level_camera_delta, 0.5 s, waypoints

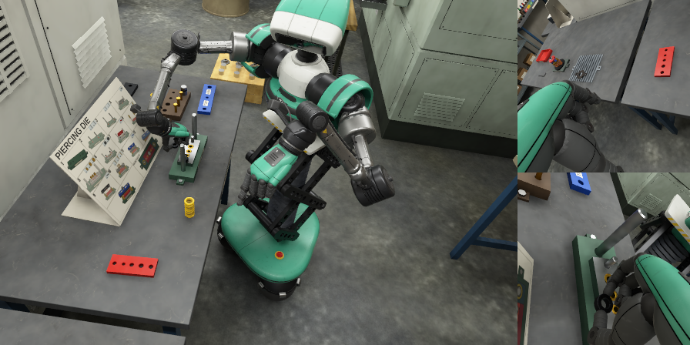R -206 922 1020, 0 100 1, 64 -1 77, 10, tips 18 28 106, 18 63 108, 6 44 71, -10 40 63, -21 40 57. L 75 660 596, 0 100 0, 78 0 63, 72, tips 15 12 123, 16 -105 124, 6 -43 75, -10 -40 66, -21 -39 60. Base. Camera 1849, 8 70 71, 99 -11 0

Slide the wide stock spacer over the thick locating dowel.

R527495533500542500498t500501499i500498499m500500500r500500500l500500500 L500500500500500500499t500500500i500500500m500500500r500500500l500500500 B500500500
